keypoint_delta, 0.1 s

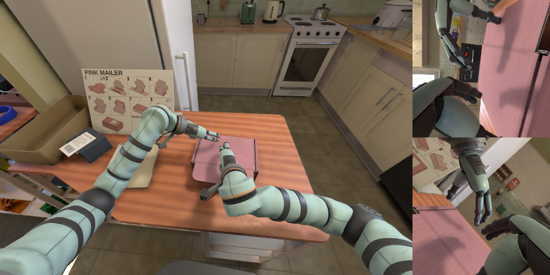R 49 439 301, 0 90 45, -2 -44 90, 81, tips 14 -11 103, 18 89 104, 4 90 106. L -13 432 411, 30 80 52, -93 14 33, 81, tips 21 8 104, 18 -87 105, 3 -87 106. Base. Head 9 38. Camera 1347, -2 73 69, 100 2 0

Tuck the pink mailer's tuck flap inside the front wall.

R500501500501499500501499500t500500500i500501500 L520491527500513481502502494t494503499i500498500m500498500 B500500500
